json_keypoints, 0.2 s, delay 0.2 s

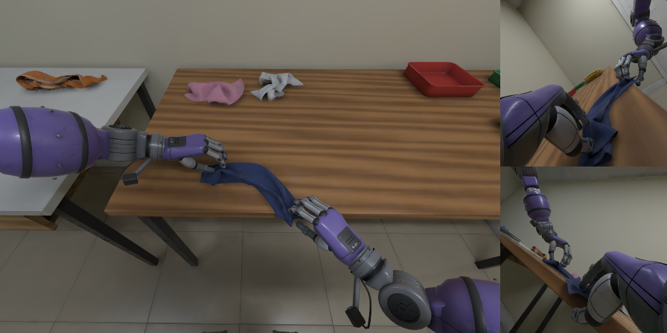R 376 -114 -3, 61 49 -62, 48 39 78, 34, tips 15 23 124, 21 72 125, 4 72 125, -13 70 122. L 508 91 27, 10 -52 -85, -16 83 -53, 22, tips 15 -28 125, 21 -65 125, 4 -66 125, -13 -66 122. Base. Head 0 52. Camera 185 0 436, 62 0 -78, 0 -100 0
{"right": {"points": [302.1, -173.0, 71.1, 362.5, -124.6, -24.4, 388.5, -103.8, 17.6], "thumb": [15.0, 23.2, 124.3], "index": [20.7, 71.8, 125.3], "middle": [4.1, 71.7, 125.2], "ring": [-12.5, 69.9, 121.7]}, "left": {"points": [496.1, 153.7, 128.4, 505.2, 108.8, 15.6, 511.8, 73.9, 37.8], "thumb": [15.1, -28.5, 124.9], "index": [21.0, -65.2, 125.0], "middle": [3.9, -65.6, 125.3], "ring": [-12.6, -65.9, 122.0]}, "base": [0.0, 0.0, 0.000], "head": [0.000, 0.902]}

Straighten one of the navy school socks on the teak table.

{"right": {"points": [302.9, -171.0, 75.8, 366.2, -120.3, -15.1, 386.5, -104.1, 17.6], "thumb": [14.9, 28.7, 124.3], "index": [20.7, 64.3, 125.4], "middle": [4.1, 63.9, 125.3], "ring": [-12.5, 62.3, 121.7]}, "left": {"points": [496.0, 153.6, 126.2, 504.6, 110.6, 12.1, 512.0, 71.7, 36.9], "thumb": [16.1, -24.0, 125.8], "index": [21.0, -65.4, 125.1], "middle": [3.9, -65.3, 125.4], "ring": [-12.6, -65.8, 122.0]}, "base": [0.0, -0.1, 0.000], "head": [-0.002, 0.902]}
